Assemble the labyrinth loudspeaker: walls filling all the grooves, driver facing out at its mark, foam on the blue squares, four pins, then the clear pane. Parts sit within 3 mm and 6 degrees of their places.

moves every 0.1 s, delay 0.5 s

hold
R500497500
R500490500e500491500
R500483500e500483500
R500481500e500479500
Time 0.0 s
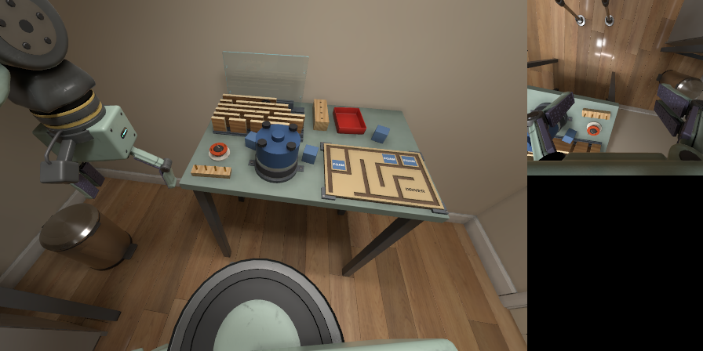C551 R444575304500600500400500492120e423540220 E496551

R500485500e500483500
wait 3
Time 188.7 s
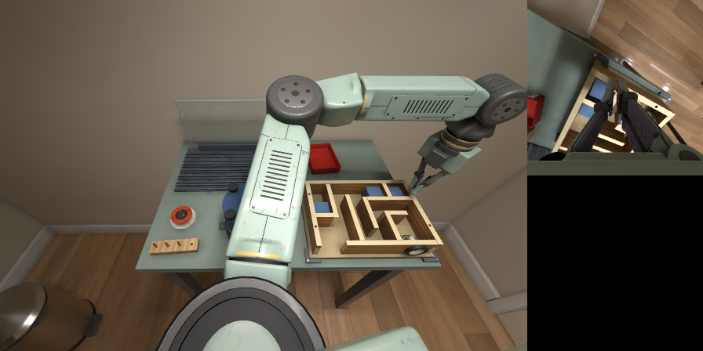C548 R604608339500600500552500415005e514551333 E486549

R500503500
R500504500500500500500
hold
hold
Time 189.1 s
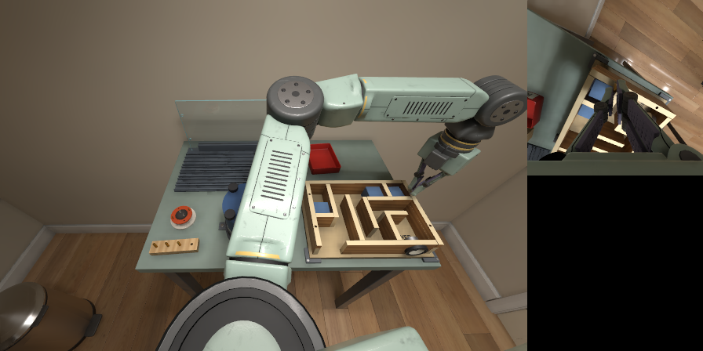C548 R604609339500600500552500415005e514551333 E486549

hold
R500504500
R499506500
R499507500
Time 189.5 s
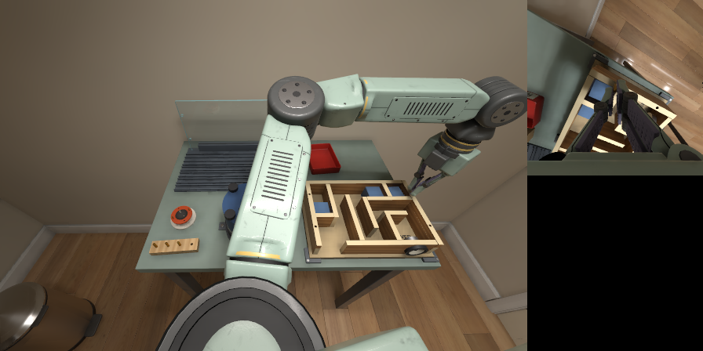C548 R604609339500600500552500415005e514551333 E486549

R500507501
R500507501
R500507501500500501510
R499506500500500501506
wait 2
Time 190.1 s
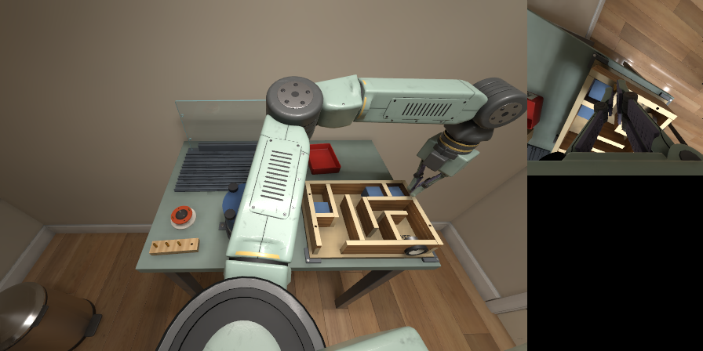C548 R604610339501600500552500415005e514551333 E486549

R500498501
R500492501
R501485500
R504485498
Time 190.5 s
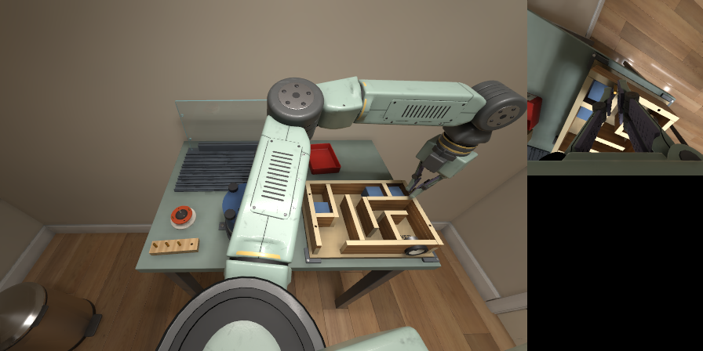C548 R604611339500600500552500415012e514552333 E486549

R507491498
R506497499
hold
R500500499
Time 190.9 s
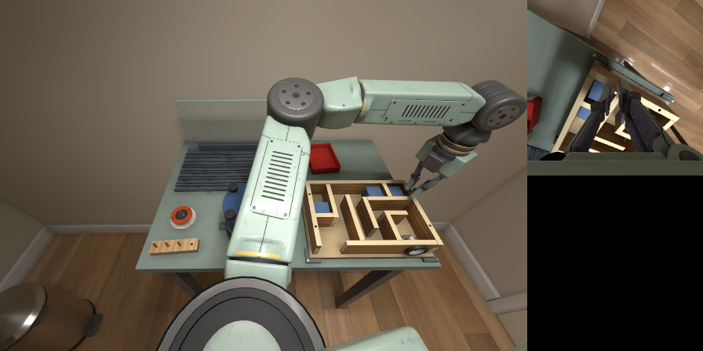C548 R604609339500600500552500415012e514550333 E486549

R500500499500500500488
R500500500
hold
hold
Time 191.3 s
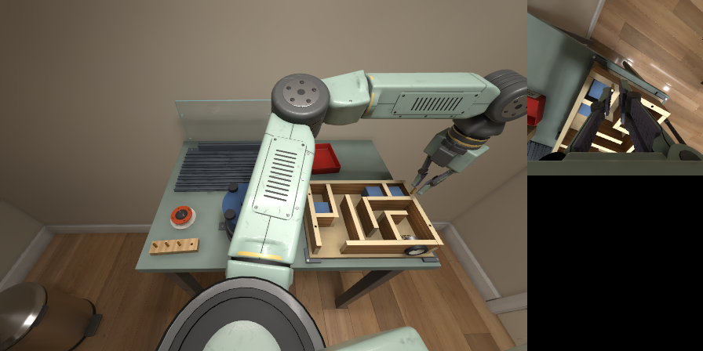C548 R606606339500600500552500415012e516549332 E486549

hold
hold
hold
R500504500
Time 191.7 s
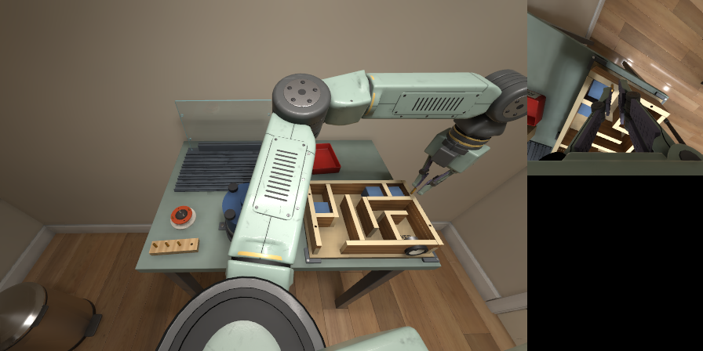C548 R606606338500600500552500415005e516549332 E486549

R500508500
R500510500
R500511500
R500513500
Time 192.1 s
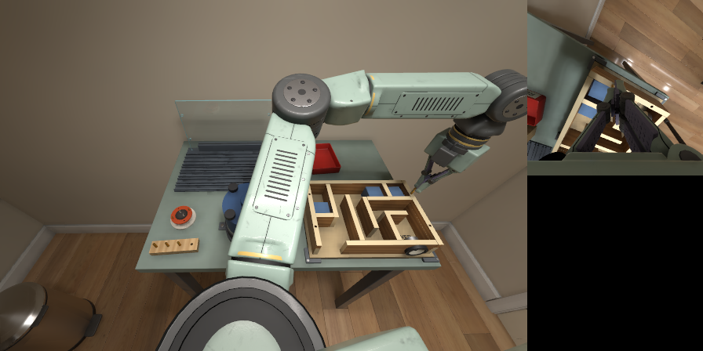C548 R606606339500600500552500415000e516549332 E486549

R500517500
R500519501
R500520500
R499520500
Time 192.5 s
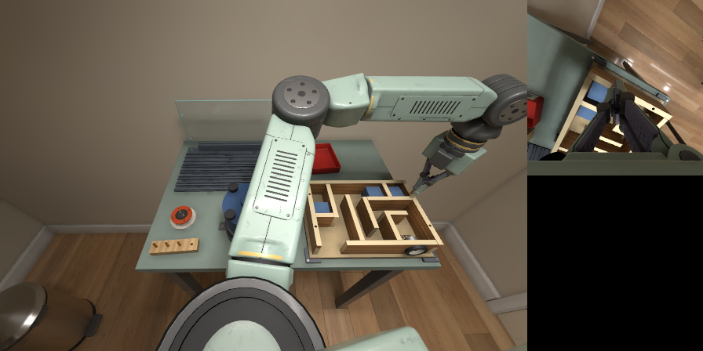C548 R606608339500600500552500415000e516551333 E486549

R499518500
hold
R500518500
hold
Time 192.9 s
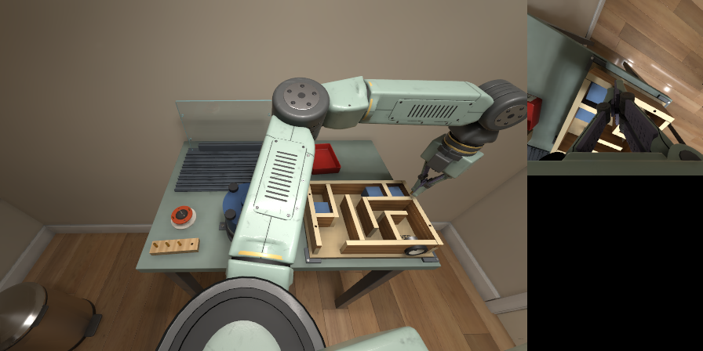C548 R606611339500600501552501415000e516552333 E486549

hold
hold
R499512500
R499504500498500500516
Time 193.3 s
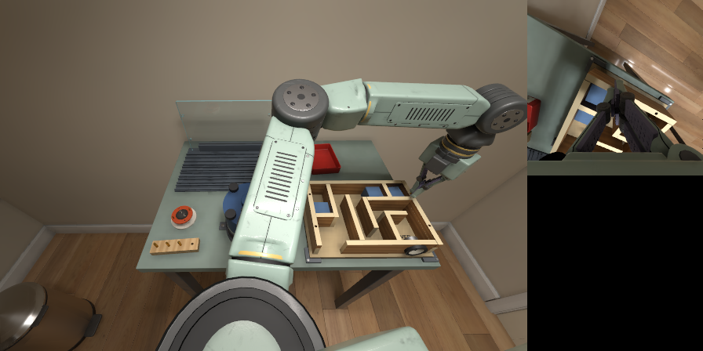C548 R607611339500600502552501415000e516552334 E486549

R497490500
R493476499499500500500
R479467496
R464470492
R450478490
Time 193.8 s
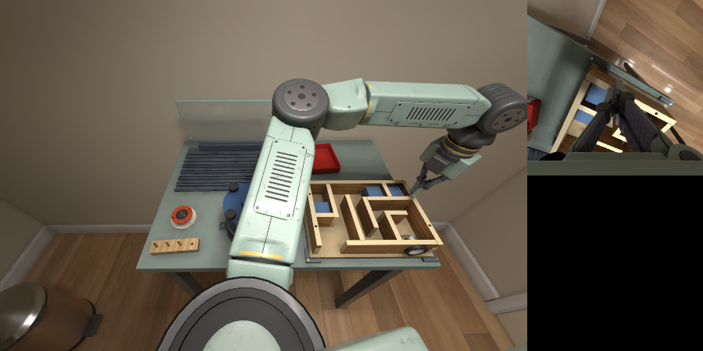C548 R606611339500600501552501415000e516552333 E486549

R446484489
R443488488
R441490488
R441493488e443499491
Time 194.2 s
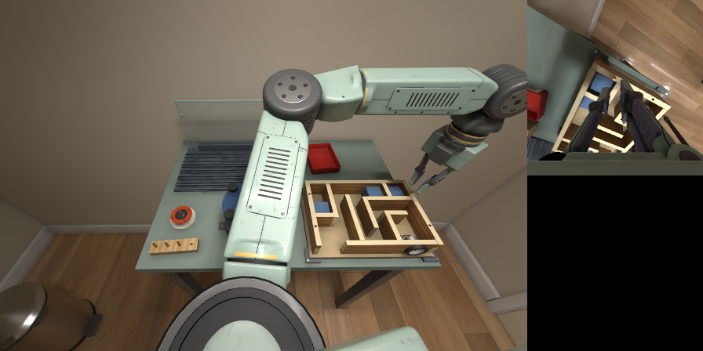C548 R598601337500600500552500415016e508546332 E486549

R442493488e444501488
R441494488e444503484
R441494488e444504480
R441495488e445507477
